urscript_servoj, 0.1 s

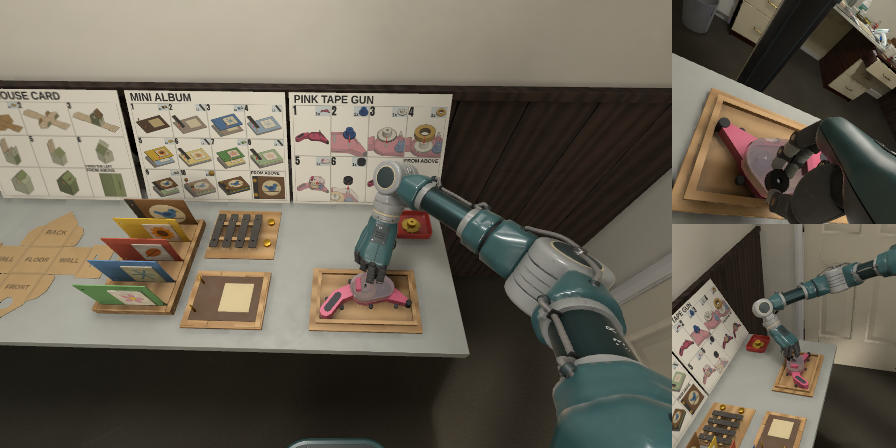R joints 56 26 -70 67 93 -101 -120, 484 -99 53, -1 0 -100, -93 36 1, 18, tips 15 32 124, 24 65 125, 6 64 125, -10 40 64, -21 39 58. Torso joints 751. Base. Head 0 52. Camera 130 -3 685, 61 0 -79, 0 -100 0
servoj([0.9831, 0.4625, -1.2200, 1.1735, 1.6226, -1.7705, -2.1023])
rq_move(207)
set_thumb([0.015, 0.032, 0.124])
set_index([0.024, 0.065, 0.125])
set_middle([0.006, 0.064, 0.125])
set_ring([-0.010, 0.040, 0.064])
set_little([-0.021, 0.039, 0.058])
set_torso([0.751])
set_base([0.000, 0.000, 0.0000])
set_head([0.0003, 0.9065])

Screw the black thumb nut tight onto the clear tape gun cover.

servoj([0.9593, 0.4927, -1.1868, 1.2078, 1.6348, -1.7223, -2.0027])
rq_move(249)
set_thumb([0.018, 0.056, 0.115])
set_index([0.022, 0.052, 0.122])
set_middle([0.005, 0.052, 0.120])
set_ring([-0.010, 0.040, 0.061])
set_little([-0.020, 0.039, 0.055])
